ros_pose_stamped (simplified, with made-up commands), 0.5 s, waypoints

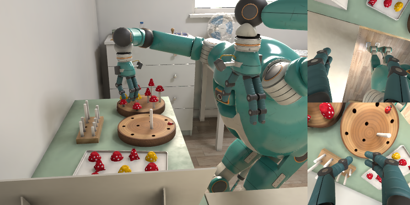R 520 -107 160, -2 2 -100, -49 87 3, 28, tips 0 -23 145, 12 22 147, -12 22 147. L 296 325 262, 0 0 -100, 0 -100 0, 126, tips 0 75 145, 12 -74 147, -12 -74 147. Base. Camera 677 874 528, -24 -90 -37, -96 27 -1
right_pose: {position: {x: 0.5205, y: -0.1073, z: 0.1597}, orientation: {x: 0.254, y: -0.967, z: -0.014, w: 0.005}}
right_gripper: {position: 0.0280}
right_thumb: {thumb_x: 0.0000, thumb_y: -0.0232, thumb_z: 0.1452}
right_index: {index_x: 0.0115, index_y: 0.0219, index_z: 0.1469}
right_middle: {middle_x: -0.0115, middle_y: 0.0219, middle_z: 0.1467}
left_pose: {position: {x: 0.2957, y: 0.3251, z: 0.2624}, orientation: {x: -1.000, y: 0.000, z: 0.000, w: 0.000}}
left_gripper: {position: 0.1261}
left_thumb: {thumb_x: 0.0000, thumb_y: 0.0751, thumb_z: 0.1455}
left_index: {index_x: 0.0115, index_y: -0.0741, index_z: 0.1465}
left_middle: {middle_x: -0.0115, middle_y: -0.0741, middle_z: 0.1465}
base: {forward: 0.0000, left: 0.0000, turn_left: 0.000}

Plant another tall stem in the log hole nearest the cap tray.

right_pose: {position: {x: 0.6901, y: -0.2099, z: 0.1371}, orientation: {x: 0.254, y: -0.967, z: -0.002, w: 0.004}}
right_gripper: {position: 0.0282}
right_thumb: {thumb_x: 0.0000, thumb_y: -0.0226, thumb_z: 0.1451}
left_pose: {position: {x: 0.2956, y: 0.3253, z: 0.2626}, orientation: {x: -1.000, y: 0.000, z: 0.000, w: 0.000}}
base: {forward: -0.0001, left: 0.0001, turn_left: 0.000}
